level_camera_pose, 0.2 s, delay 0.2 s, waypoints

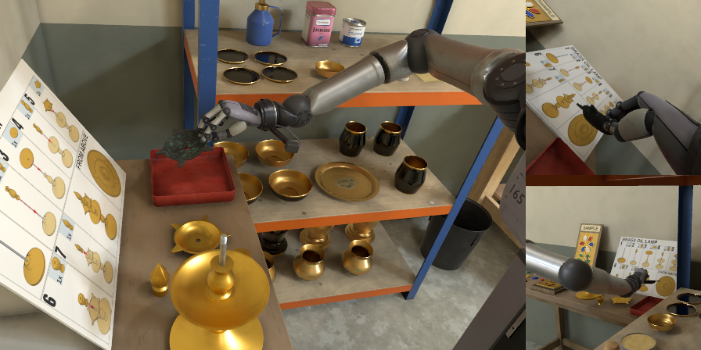R -66 437 691, -73 62 -29, -58 -78 -21, 0, tips 12 36 103, 20 43 105, 5 45 105, -8 37 47. Base. Camera 578, 6 60 80, 99 -10 0
R483609423427562471442422479000t500500500i500500500m500500500r500500500 B500500500

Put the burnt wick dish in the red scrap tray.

R480620434428567480436425483001t511542465i493474483m498476481r500499500 B500501500
